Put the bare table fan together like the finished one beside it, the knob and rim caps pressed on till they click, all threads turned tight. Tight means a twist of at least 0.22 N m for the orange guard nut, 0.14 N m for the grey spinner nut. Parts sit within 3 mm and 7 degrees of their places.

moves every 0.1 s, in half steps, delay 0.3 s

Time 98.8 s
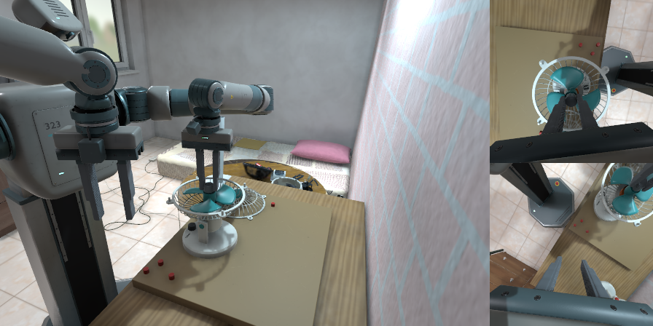C525 R442583361500600500600500508048e379490309 L479602424500600500402500521028e514552499

hold
hold
L496498502500482500512
L496498502500458500500
L498498502500420500500
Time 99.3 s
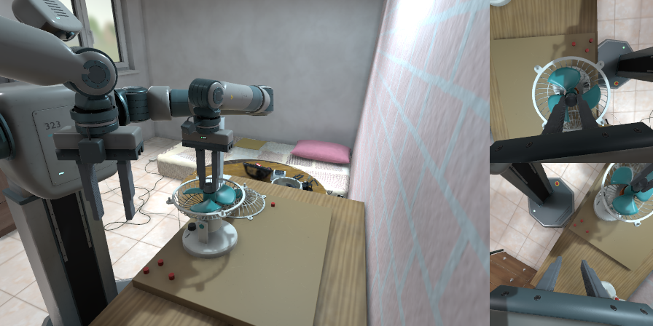C525 R442583361500600500600500508048e379490309 L479602424500600500404500528028e514552499

L498498500500388500500
L498498500500366500500
L498498500500356500500e499478508
L498498502500352500500
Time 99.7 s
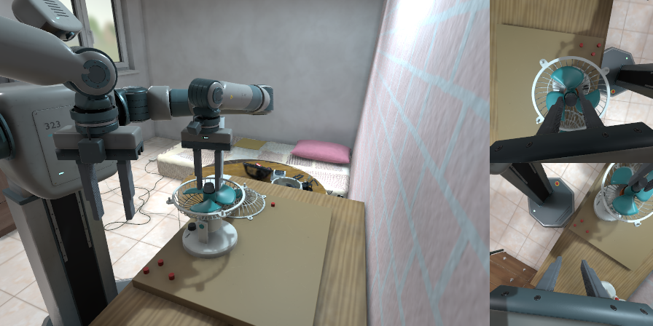C525 R442583361500600500600500508048e379490309 L479602424500600500400500492040e514551499

L498498502500352500500
L498498502500352500500
L498498500500352500500
L498498500500350498500e498476502
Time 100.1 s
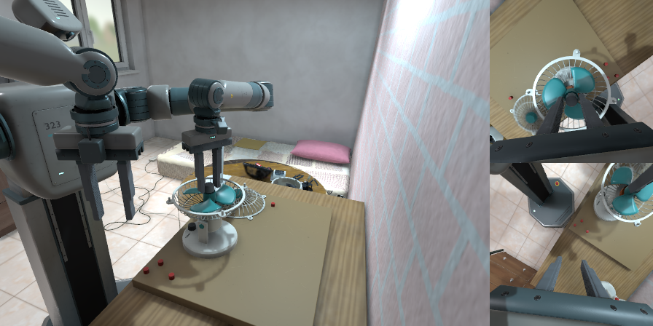C525 R442583361500600500600500508048e379490309 L479602424500600500437500422040e514548500

L498498500500350498500
L498498500500352498500
L498498502500352500500
L498498502498352500500e495478506
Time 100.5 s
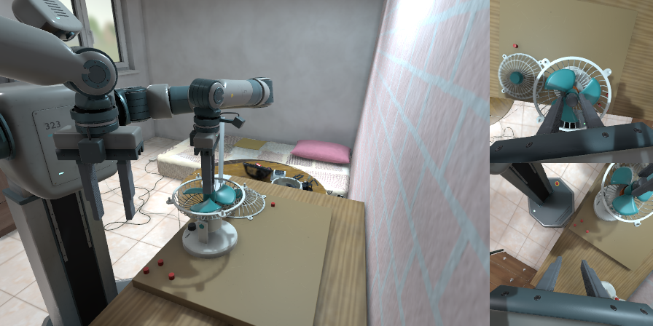C525 R442583361500600500600500508048e379490309 L479602424500600500516500401040e513544500

L498498500498350500500
L498498502500350500500
L498498500500350500500
L498498502500352500500e496476504
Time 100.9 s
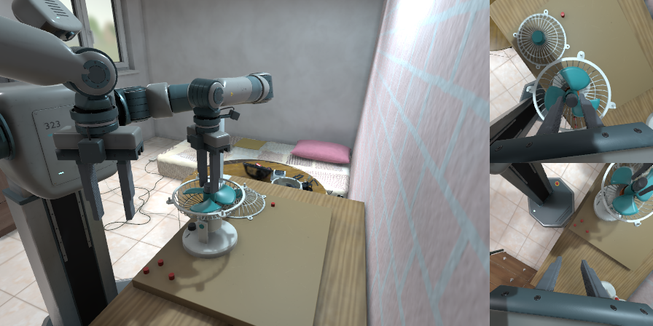C525 R442583361500600500600500508048e380490309 L479602424501600500583500445040e513541501

L498498500500352500500
L498498500500352500500
L498498500500352500500
L498498500500350500500e496476504
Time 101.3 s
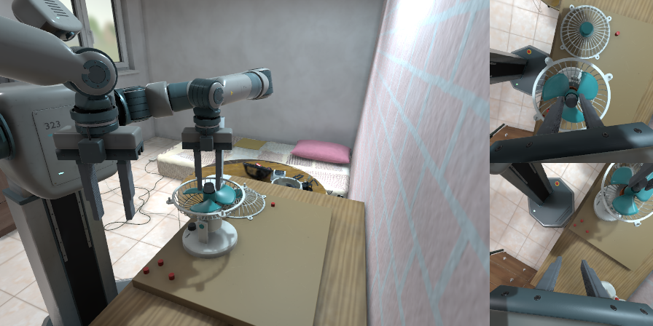C525 R442583361500600500600500508048e380490309 L479602424500600500597500525040e512537502

L498498500498350500500
L498498502500350500500
L496498502500352500500
L498498502500352500500e494474503
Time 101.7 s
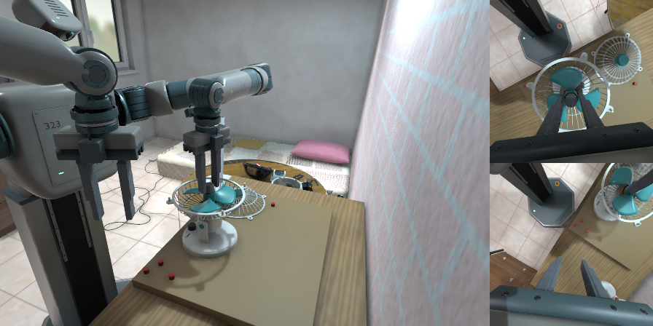C525 R442583361500600500600500508048e380490309 L479602424500600500547499588040e511533502

L498498500500354500500
L498498500500370500500
L498498500500392500500
L498498500498430500500
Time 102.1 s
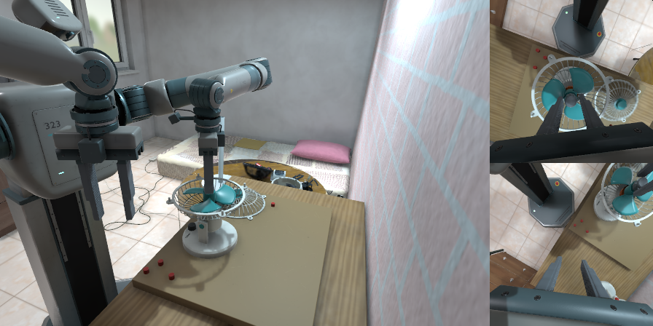C525 R442583361500600500600500508048e380490309 L479602424500600500466500594040e510529503

L498498502498462498500
L498498502
hold
hold
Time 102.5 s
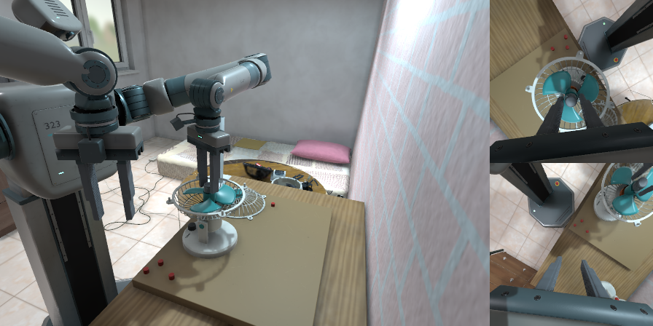C525 R442583361500600500600500508048e380490309 L479602424500600500427500568040e510527503

hold
L498498500500518500460
L498498502500542500500
L496498502502580500500
L496500502502612500500e506518497
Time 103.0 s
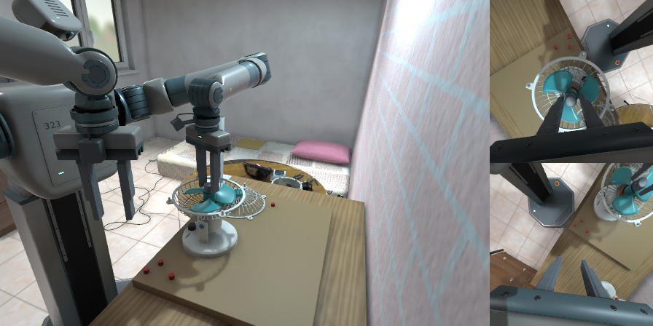C525 R442583361500600500600500508048e380490309 L479602424501600500425501567035e510527503

L496500502502634500500
L496500502502644500500
L496500504502648500500
L496500504502650500500e507526495
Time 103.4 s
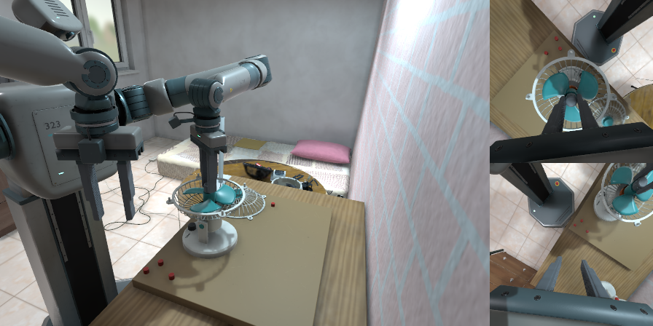C525 R442583361500600500600500508048e379490309 L479602424501600500461501592028e510529503

L496500504502650500500
L496500504502650500500
L496500504502650498500
L496500504502650498500e507526493
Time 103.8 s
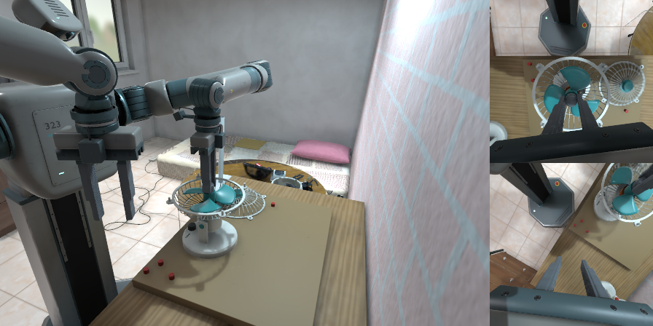C525 R442583361500600500600500508048e379490309 L479602424500600499541501591028e511533503

L498500504502650498500
L498500504502650498500
L498500504502650498500e505522491
L498500504500650498500
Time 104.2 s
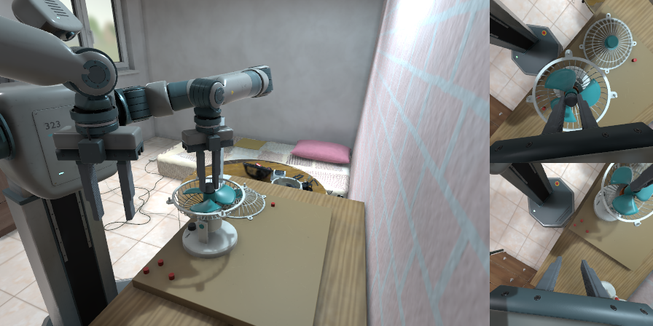C525 R442583361500600500600500508048e379490309 L479602424500600499595501530028e512538502

L498500504500650498500
L498500504500650498500
L498500504500650498500e504520496
L498500504498648498500
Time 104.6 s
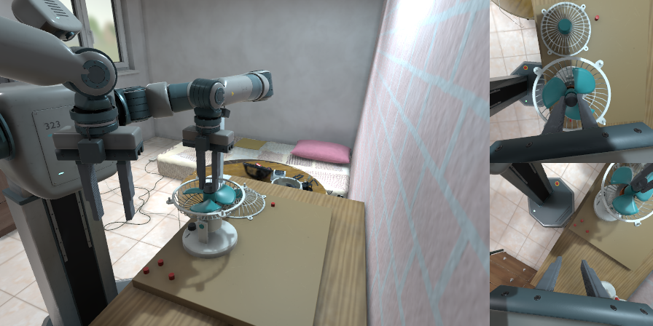C525 R442583361500600500600500508048e379490309 L479602424499600500587501450028e513541501

L498500504498648498500
L498500504498650500500
L498500504498650500500
L498500504500650500500e502522496
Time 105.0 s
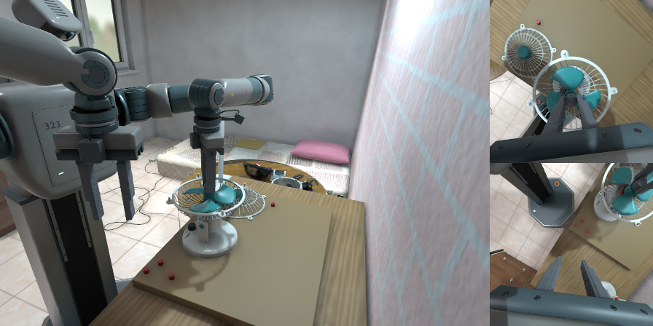C525 R442583361500600500600500508048e379490309 L479602424500600501521501402028e513544500

L498500504500650500500
L498500502500650500500
L498500502500650500500
L498500502500646502500
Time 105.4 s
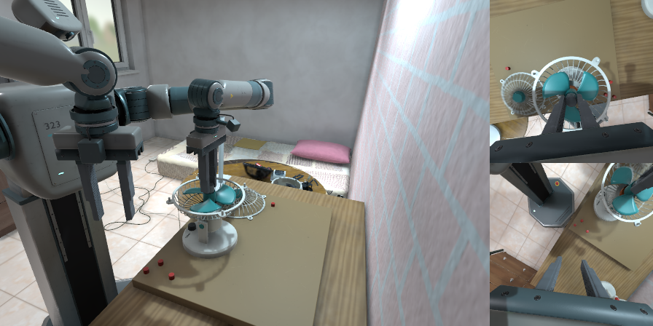C525 R442583361500600500600500508048e379490309 L479602424500600501442501419028e514548499

L498500502500630502500e500520496
L498500502500608500500
L498500502500572500500
hold
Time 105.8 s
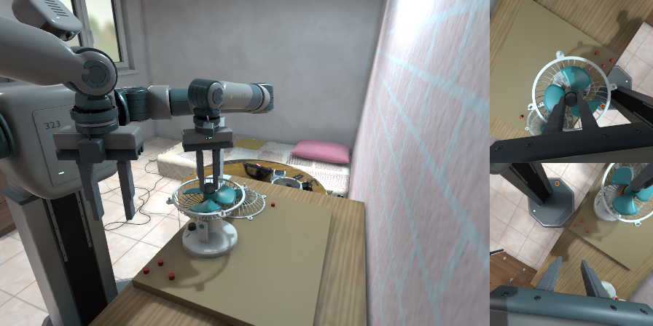C525 R442583361500600500600500508048e380490309 L479602424500600500401500488028e514552499

hold
hold
hold
hold
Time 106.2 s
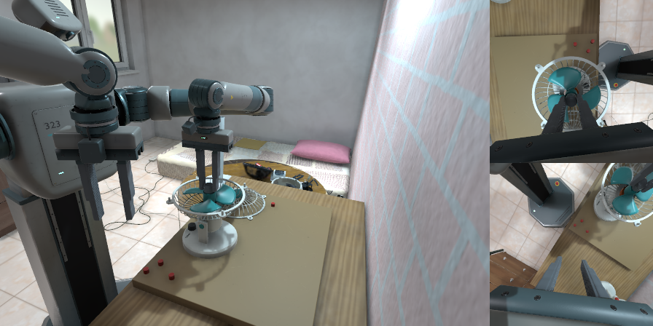C525 R442583361500600500600500508048e380490309 L479602424500600500404500527028e514553499

L498500502500480500512
L498500502500458500500
L498498502500420500500
L498496502500388500500
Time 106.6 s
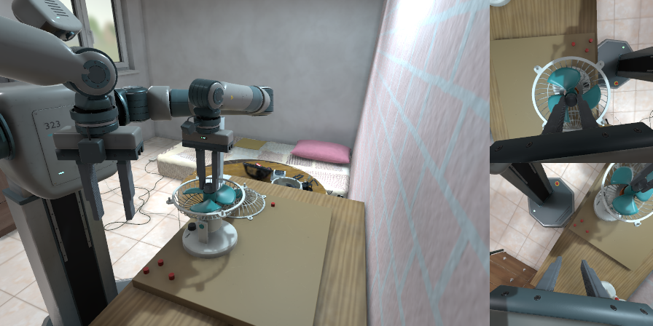C525 R442583361500600500600500508048e380490309 L479602424500600500403500526039e514553499

L498498500500366500500e498480502
L498498500500356500500
L498498500500352500500
L498498502500350500500
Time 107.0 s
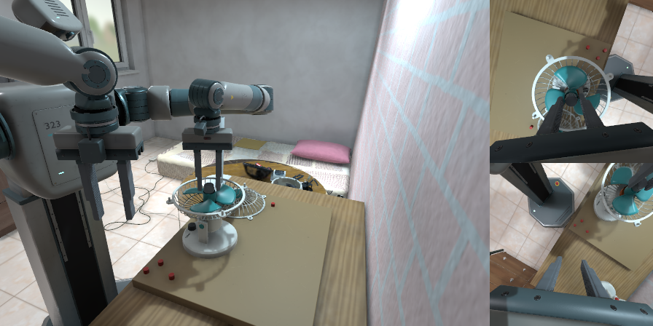C525 R442583361500600500600500508048e380490309 L479602424500600500404500473040e514551499

L498498502500350500500e496476502
L498498502500352498500
L498498500500352498500
L496498500500352500500
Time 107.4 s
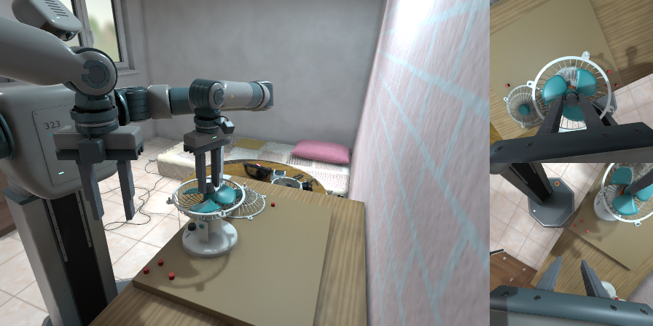C525 R442583361500600500600500508048e380490309 L479602424500600500455500411040e514548500

L498498500500350500500e497478506
L498498500500350500500
L498498502500352500500
L498498502500352500500
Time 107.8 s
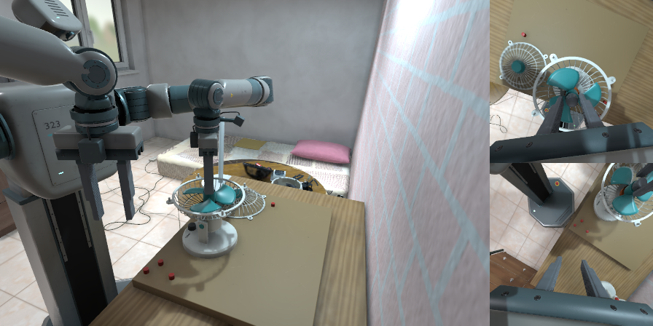C525 R442583361500600500600500508048e380490309 L479602424500600500535500406040e513544501

L498498502500352500500
L498498500500350500500e496476502
L498498500500350500500
L498498500500350500500
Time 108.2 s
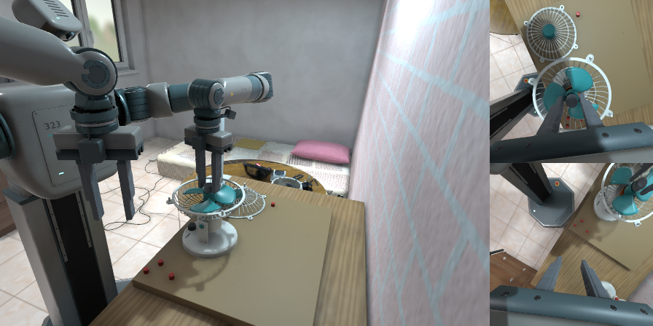C525 R442583361500600500600500508048e379490309 L479602424500600500593500463040e513540502

L498498500500352500500
L498498502500352500500e494476501
L498498502500352500500
L498498500500352500500
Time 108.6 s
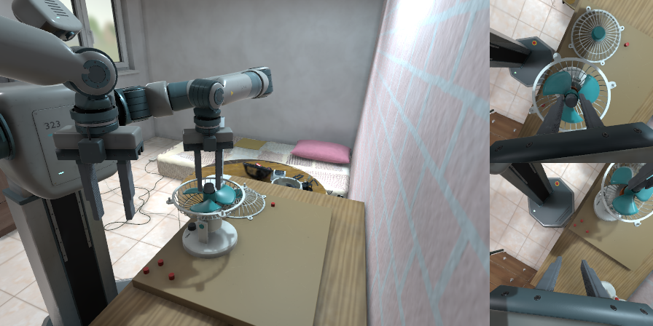C525 R442583361500600500600500508048e380490309 L479602424500600500590500544040e512537502

L496498500500352500500
L496498500500350500500
L498498502500350500500e494476501
L498498502500354500500
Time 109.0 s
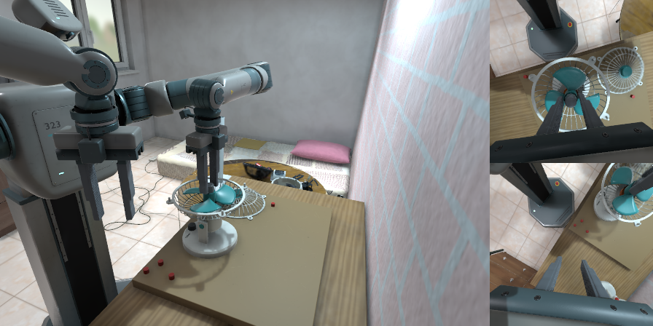C525 R442583361500600500600500508048e379490309 L479602424500600500528500596040e511532502

L498498502500370500500
L498498500500392500500
L498498500500430498500
L498498500500462498500
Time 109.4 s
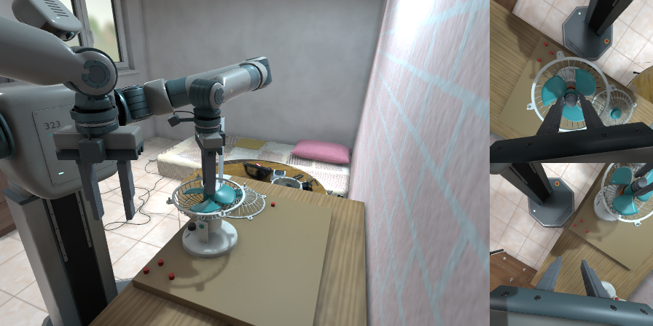C525 R442583361500600500600500508048e379490309 L479602424500600500450500586040e510529503

hold
hold
hold
hold
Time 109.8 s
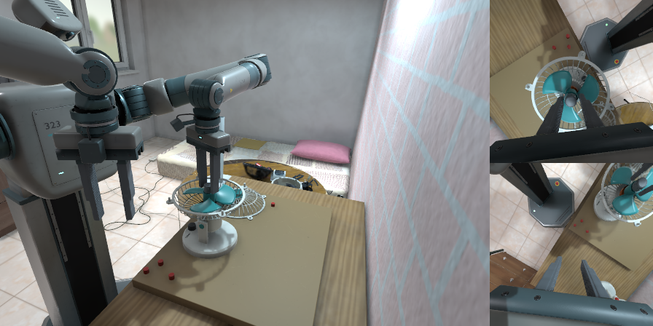C525 R442583361500600500600500508048e380490309 L479602424500600501425500567040e510527502

L498500502500520500460
L498500500500542500500e502504500
L498500500500580500500
L496498502500612500500
L496498502500634502500
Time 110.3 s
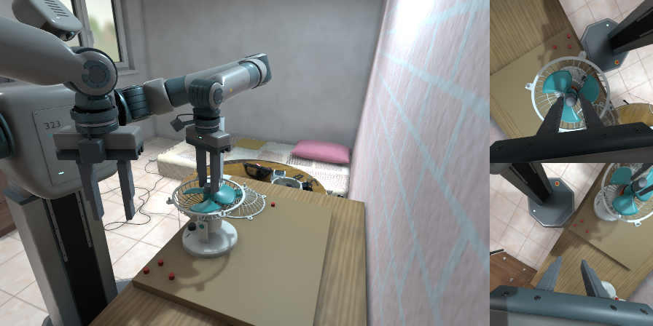C525 R442583361500600500600500508048e380490309 L479602424501600500429500570029e510527502

L496498502500644502500
L496498504500648500500e506526499
L496500504502650500500
L496500504502650500500
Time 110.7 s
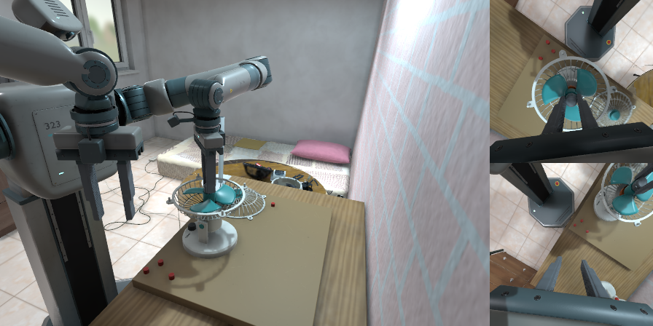C525 R442583361500600500600500508048e379490309 L479602424501600500481500598028e511531502

L496500504502650500500
L496500504502648500500e505524493
L496500504502648500500
L496500504502650500500
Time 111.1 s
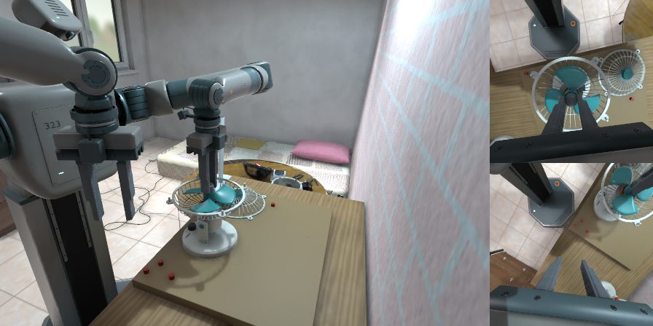C525 R442583361500600500600500507048e379490309 L479602424501600500560500580028e512535502

L498500504502650500500
L498500504502650500500e505524493
L497500506502650498500
L498500504500650498500
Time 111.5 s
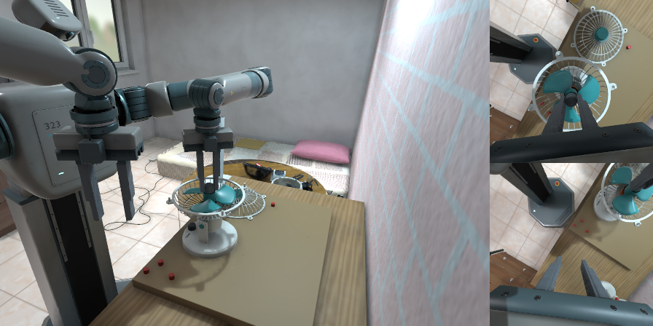C525 R442583361500600500600500508048e379490309 L479602424500600500600500510028e512539502

L498500504500648498500
L498500504500648498500
L498500504500648498500e504520498
L500500504500650498500
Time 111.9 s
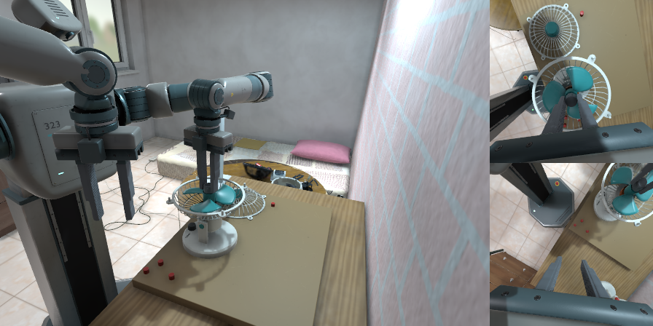C525 R442583361500600500600500508048e379490309 L479602424500600500574500433028e513542501

L500500504500650500500
L500500504500650500500
L500500504500650500500
L498500502500650500500e504524498
